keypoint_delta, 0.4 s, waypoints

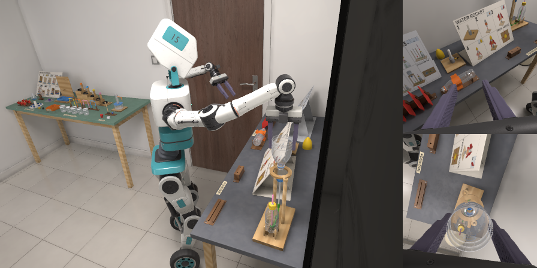R 274 593 960, 0 100 0, 95 0 -30, 79. L 139 669 1791, 47 64 -60, -79 0 -62, 54. Base. Camera 987, -4 47 88, 100 9 0

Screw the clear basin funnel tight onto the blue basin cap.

R499507501506501497497499500 L500501500500499500500499500 B500500500
